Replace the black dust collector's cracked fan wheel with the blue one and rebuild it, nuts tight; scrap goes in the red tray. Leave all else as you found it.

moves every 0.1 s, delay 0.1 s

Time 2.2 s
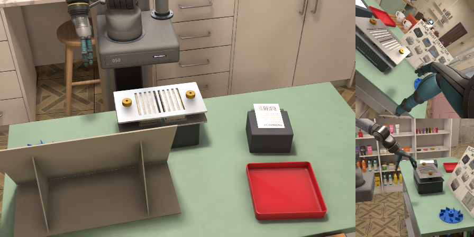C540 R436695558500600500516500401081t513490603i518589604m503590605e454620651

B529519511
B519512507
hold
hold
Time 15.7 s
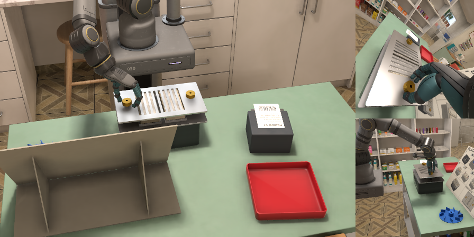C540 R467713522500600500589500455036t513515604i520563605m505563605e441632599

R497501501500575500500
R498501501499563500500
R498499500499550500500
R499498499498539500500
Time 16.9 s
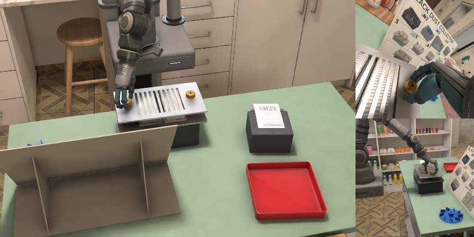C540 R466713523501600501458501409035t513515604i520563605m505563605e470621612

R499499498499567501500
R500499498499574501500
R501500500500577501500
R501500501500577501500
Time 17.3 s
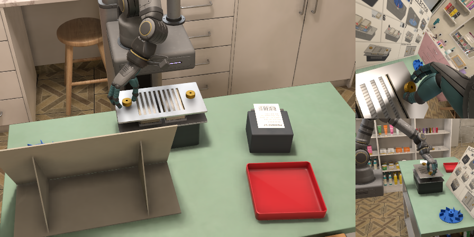C540 R465713522501600500409500458035t513515604i520563605m505563605e476624604

R502501501500577500500
R502501501501577500500
R502501501501578499500
R502501501501577499500
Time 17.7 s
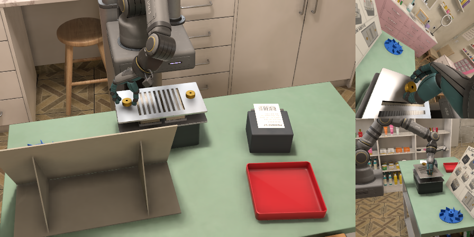C540 R466713522499600499409500541035t513515604i520563605m505563605e483634589

R501501500501565499500
R501501500501542499500
R500501500
hold
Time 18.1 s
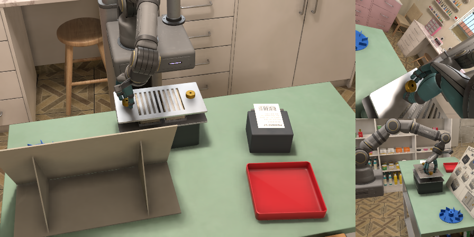C540 R466713522499600500453500588035t513515604i520563605m505563605e481646577

hold
hold
R500500500500499499500t500503500i500498500m500497500
R500500500500498500500t500509500i500492500m500491500
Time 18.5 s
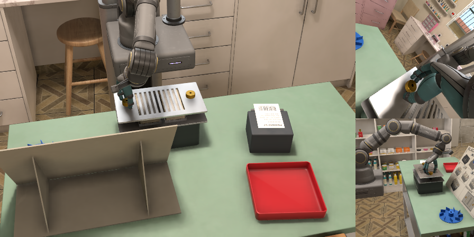C540 R466713523500600500456500590035t513515604i520563605m505563605e481647576

R499500500500497500500t500503500i500499500m500499500
R499500500500495500500t501510498i499495499m500495498
R499499500500489500500t500502500i500497500m501499500
R500499500500478500500t500501500m501500500
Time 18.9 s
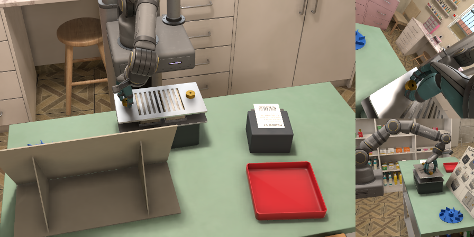C540 R466713523500600500453500588026t513521604i520559605m505559605e481646576

R500499500500460500500t500502500i499500500m500499500
R500499500500443500500t501512497i499496499m500494498
R500499500500431500500t502521493i499492497m499490496
R500499500500425500500t501522492i499490497m499489496
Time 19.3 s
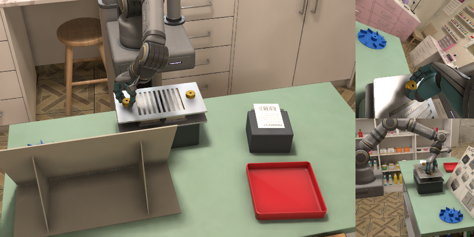C540 R466713522500600500420500559022t514523604i520557605m505558605e483641581

R499499500500422500500t501523492i499490497m500488496
R499499500500421501500
R499499500500421501500t500523492
R499499500500422500500i499492498
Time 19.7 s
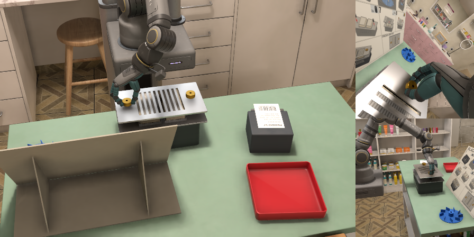C540 R466713522500600500402500479020t514523604i520554604m505556605e481629596

R499499500500427500500
R499499501500431500500
R499499500500441500500
R498499500499452500500
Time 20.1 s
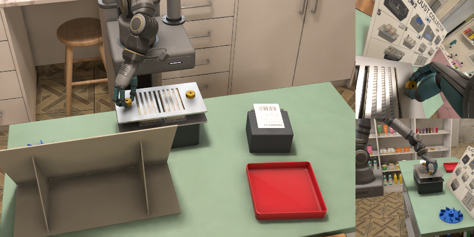C540 R466713523500600501447501415020t514523604i520555605m506556605e473622609

R498499500499462500500e483498508
R498499499499468500500
R497500499499471500500
R497500499499471500500
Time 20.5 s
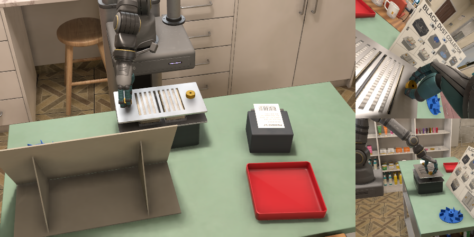C540 R467713523500600501484501401020t514523604i520555605m506557605e468621613

R497500498499468500500
R498500498500465499500
R498499498499463499500
R498499497499459498500
